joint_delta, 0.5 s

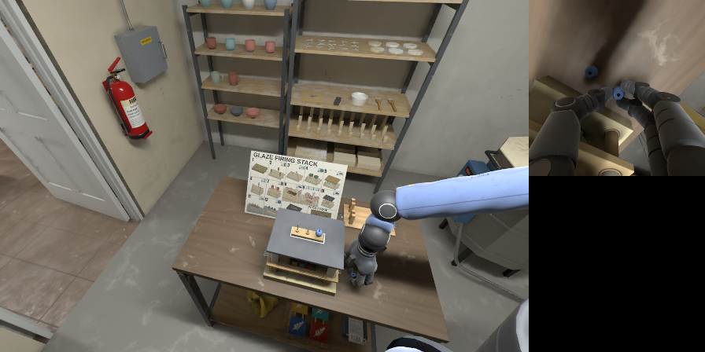R joints 78 73 -121 126 -56 -26 -45, 428 -438 45, 0 0 -100, -100 -2 0, 7, tips 0 -17 176, 15 15 178, -15 10 177. Torso joints 904. Base. Camera 136 -31 905, 71 -18 -68, -25 -97 0

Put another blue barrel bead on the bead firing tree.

R595533553573356577610493t500509497i500492497m500495498 T502 B500500500
